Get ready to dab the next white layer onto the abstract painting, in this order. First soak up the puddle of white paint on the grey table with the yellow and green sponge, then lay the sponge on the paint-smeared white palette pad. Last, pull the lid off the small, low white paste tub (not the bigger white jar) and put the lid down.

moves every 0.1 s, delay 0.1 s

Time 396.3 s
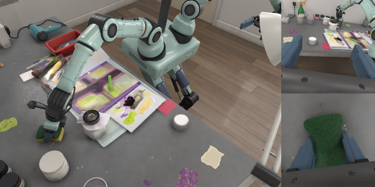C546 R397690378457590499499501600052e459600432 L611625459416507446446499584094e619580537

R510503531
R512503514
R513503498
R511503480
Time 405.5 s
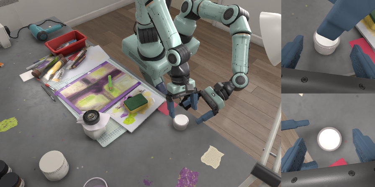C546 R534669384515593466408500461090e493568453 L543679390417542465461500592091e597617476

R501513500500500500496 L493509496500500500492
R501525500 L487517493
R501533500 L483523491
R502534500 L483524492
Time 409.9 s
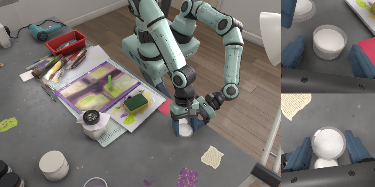C546 R535680365510594469404500471063e494579435 L536690386416542465461500592086e592627471

R500531480 L507497503500500499500
R500525490 L515492506501500498500
R500517496 L529484511502500496500
R500511499 L539475516502500494500
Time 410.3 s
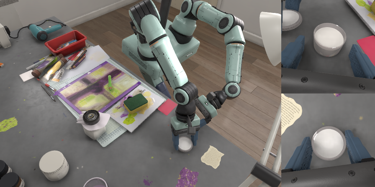C546 R535690358508595470403500475063e496589426 L539688387417543465461500592086e593626472

L544467518503500493500
R501502500500500500513 L541462517503500493500
L531465513503500494500
R500500500 L519472509
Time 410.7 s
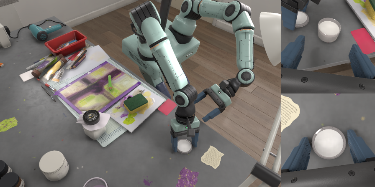C546 R535692358508595470403500475076e497590424 L552678393421550466461500592086e598614478

L509483505
hold
hold
hold
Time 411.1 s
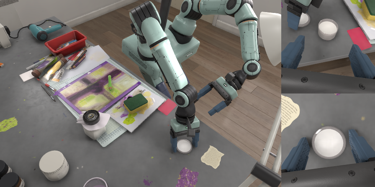C546 R535692358508595470403500475076e497590424 L556672395422553467461500592086e599607481

hold
hold
hold
R500495500500500500503
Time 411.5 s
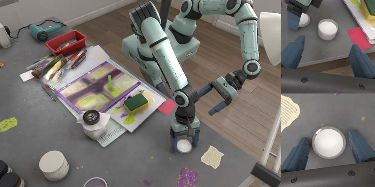C546 R535692358508595470403500475076e497590424 L556672395422553467461500592086e599607481

R500488501500500500509
R499475503499500500500
R498464506498500500500
R497455510496500499500
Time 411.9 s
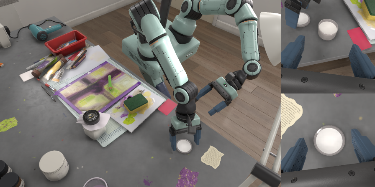C546 R535685359508595469403500475085e496586428 L556672395422553467461500592086e599607481

R497452514495500499500
R497459513495500499500
R498470511
R499483506
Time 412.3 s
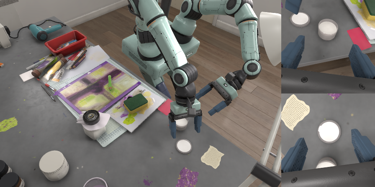C546 R534671363509593464403500475085e494577438 L556672395422553467461500592086e599607481

hold
hold
hold
hold
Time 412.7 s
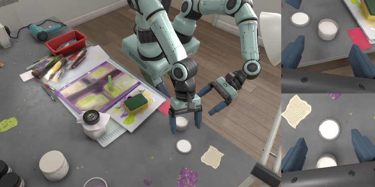C546 R534669364509593464403500475085e494576439 L556672395422553467461500592086e599607481

hold
hold
hold
hold
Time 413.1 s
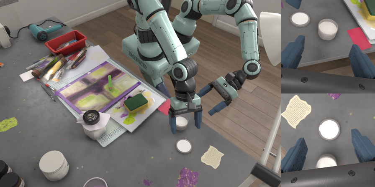C546 R534669364509593464403500475085e494576439 L556672395422553467461500592086e599607481

hold
hold
hold
hold
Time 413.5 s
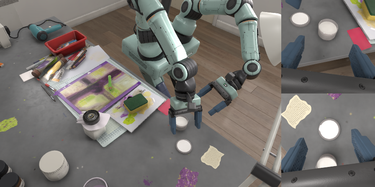C546 R534669364509593464403500475085e494576439 L556672395422553467461500592086e599607481

hold
hold
hold
hold
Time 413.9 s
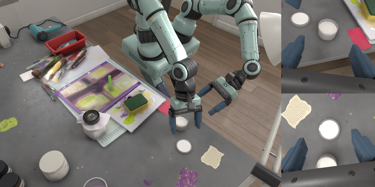C546 R534669364509593464403500475085e494576439 L556672395422553467461500592086e599607481

done
